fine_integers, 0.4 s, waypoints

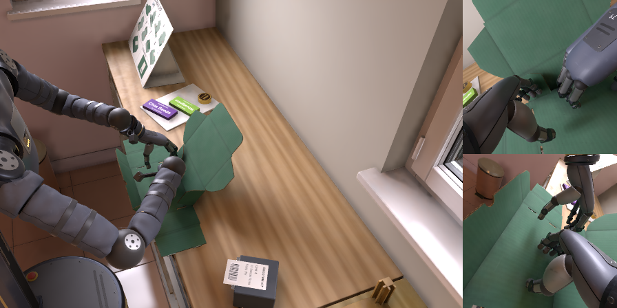R 483 -26 837, 1 0 -100, 8 100 0, 62, tips 15 9 124, 21 88 125, 4 85 125, -13 87 121, -27 89 109. L 494 83 857, 2 -18 -98, -100 -1 -2, 74, tips 15 -2 124, 22 -90 126, 4 -92 125, -12 -92 122, -27 -91 109. Base. Camera 281 -1020 1945, 29 67 -69, 93 -37 4
48254,-2588,83671,1333,31314,41,6246,1531,888,12389,2118,8753,12499,426,8515,12462,-1264,8728,12129,-2721,8942,10874,49448,8290,85686,21482,-21248,2213,7385,1525,-213,12428,2187,-8997,12574,426,-9198,12498,-1248,-9242,12165,-2693,-9068,10861,0,0,0

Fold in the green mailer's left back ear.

48148,-2956,82202,1354,31404,-54,6194,1531,888,12489,2115,8548,12501,426,8615,12562,-1258,8732,12114,-2721,8938,10876,48729,11099,87411,21146,-20912,2550,7482,1529,-211,12428,2228,-9125,12608,405,-9130,12500,-1242,-9174,12163,-2796,-9293,10791,5,0,0
